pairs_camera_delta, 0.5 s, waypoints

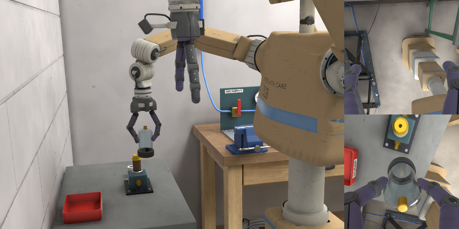R -95 83 1459, 3 98 21, 91 -11 39, 42, tips 0 -29 145, 0 30 146. L 29 -48 809, 4 98 21, -18 -20 96, 126, tips 0 75 146, 0 -74 147. Base. Camera 1457, -4 -98 -21

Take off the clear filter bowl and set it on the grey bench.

R: position x=+19 y=+111 z=-4 rotation rx=+1.7 ry=+59.1 rz=+12.5 grip=-15 thumb thumb_x=+0 thumb_y=+34 thumb_z=-15 index index_x=+0 index_y=-49 index_z=-26 | L: position x=-1 y=+0 z=+1 rotation rx=+0.0 ry=+0.0 rz=+0.1 | base forward=+0 left=+0 turn_left=+0.0
